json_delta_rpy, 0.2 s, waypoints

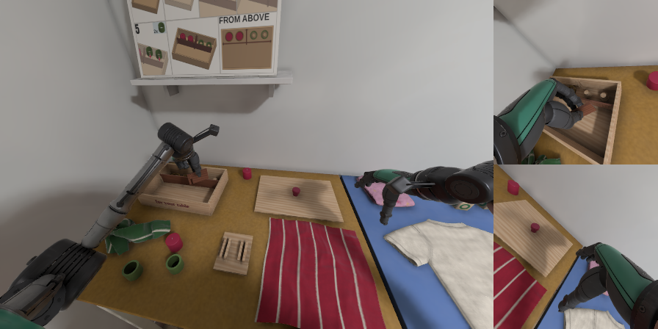R 548 -224 129, 10 5 -99, 96 25 11, 96, tips 15 -12 123, 21 106 124, 4 106 125, -13 107 122, -28 104 102. L 577 324 125, 8 -11 -99, -73 -69 2, 0, tips 15 -38 124, 24 -53 125, 7 -54 125, -10 -43 56, -22 -41 51. Base. Head 14 26. Camera 165 22 492, 78 22 -58, 24 -97 -4

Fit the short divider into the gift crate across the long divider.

{"right": {"position": {"x": -0.2, "y": 0.1, "z": 0.2}, "thumb": {"thumb_x": -0.1, "thumb_y": 0.1, "thumb_z": 0.0}, "index": {"index_x": 0.0, "index_y": -0.1, "index_z": 0.0}, "ring": {"ring_x": 0.0, "ring_y": -0.1, "ring_z": 0.0}, "little": {"little_x": 0.0, "little_y": -0.1, "little_z": 0.0}}, "left": {"position": {"x": 21.6, "y": 24.1, "z": -0.4}, "rotation": {"roll": 0.0, "pitch": 0.0, "yaw": 14.5}, "thumb": {"thumb_x": 1.7, "thumb_y": -10.9, "thumb_z": -3.8}, "index": {"index_x": -1.7, "index_y": 5.5, "index_z": -2.5}, "middle": {"middle_x": -0.6, "middle_y": 5.7, "middle_z": -2.8}, "ring": {"ring_x": -0.1, "ring_y": -0.3, "ring_z": -0.2}, "little": {"little_x": 0.4, "little_y": 0.0, "little_z": 0.0}}}
